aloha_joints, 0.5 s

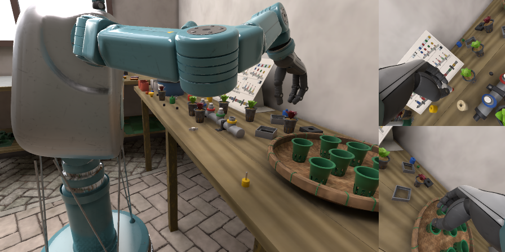R joints 89 64 -62 105 -115 76 -142, 590 -341 933, 0 0 -100, 100 0 0, 30, tips 15 24 125, 24 69 125, 6 69 125. L joints 81 35 -48 105 50 -95 40, 601 170 942, 0 0 -100, -98 18 0, 8, tips 15 -36 123, 23 -60 125, 6 -58 125. Torso joints 186. Base. Camera 102 -825 1078, 34 87 -34, 93 -36 1
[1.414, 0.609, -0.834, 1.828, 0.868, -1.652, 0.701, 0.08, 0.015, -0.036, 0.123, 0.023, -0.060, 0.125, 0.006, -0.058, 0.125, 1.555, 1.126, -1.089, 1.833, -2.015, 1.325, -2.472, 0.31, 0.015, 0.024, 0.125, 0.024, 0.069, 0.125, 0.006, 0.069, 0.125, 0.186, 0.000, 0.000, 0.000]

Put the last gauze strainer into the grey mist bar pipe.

[1.504, 0.328, -0.944, 1.784, 0.819, -1.722, 0.808, 0.00, 0.016, -0.045, 0.120, 0.023, -0.055, 0.124, 0.006, -0.054, 0.123, 1.553, 1.126, -1.090, 1.832, -2.015, 1.322, -2.472, 0.31, 0.015, 0.024, 0.125, 0.024, 0.069, 0.125, 0.006, 0.068, 0.125, 0.186, 0.000, 0.000, 0.000]
